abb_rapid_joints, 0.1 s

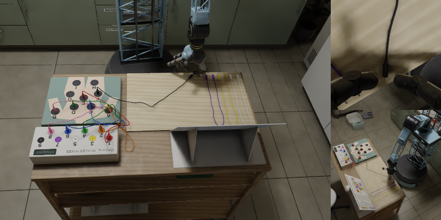R joints -22 55 -7 109 20 17 133, 639 168 841, 0 0 -100, -71 -71 0, 22, tips 0 -24 158, 30 123 158, 0 22 160, -30 125 157. Torso joints 654. Base. Camera 1691 -246 1970, -58 16 -80, 19 98 6
MoveAbsJ [-22.1,54.9,-7.2,109.2,20.2,17.0,133.5], vmax, fine, tool0;
g_MoveTo 22.4;
Set_thumb [0.0,-23.8,157.6];
Set_index [30.3,123.4,158.3];
Set_middle [0.0,21.9,159.7];
Set_ring [-30.3,124.7,156.9];
Set_torso [654.1];
Set_base [0.0,0.0,0.0];

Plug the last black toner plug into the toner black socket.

MoveAbsJ [-22.1,55.1,-7.1,109.1,20.3,16.9,133.4], vmax, fine, tool0;
Set_thumb [0.0,-23.7,157.4];
Set_index [30.3,125.3,156.4];
Set_middle [0.0,22.0,159.6];
Set_ring [-30.3,125.1,157.1];
